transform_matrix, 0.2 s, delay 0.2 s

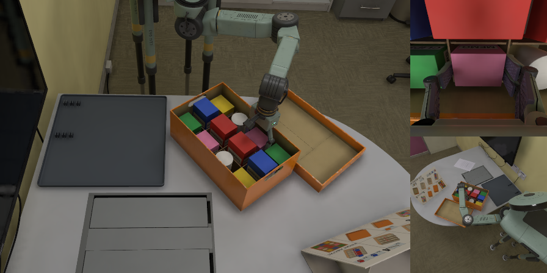R 744 56 86, 0 0 -100, -95 -30 0, 81. Base. Camera 1389 -469 1098, -55 28 -79, 37 93 6
matrix: 0.301 -0.954 0.002 0.744 -0.954 -0.301 -0.004 0.056 0.005 -0.001 -1.000 0.086; gripper: 0.081
base: 0.000 0.000 0.000

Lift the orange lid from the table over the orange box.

matrix: 0.301 -0.954 0.000 0.744 -0.954 -0.301 -0.006 0.056 0.006 0.001 -1.000 0.115; gripper: 0.080
